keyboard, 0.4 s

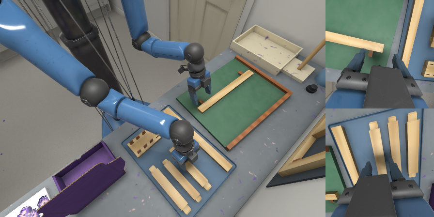R 74 692 152, 16 97 -18, -74 0 -67, 50. L 157 658 443, 24 93 -28, -76 0 -65, 80. Base. Camera 776, -4 86 50, 100 4 0

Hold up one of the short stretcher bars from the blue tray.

R> d2 f34 w2
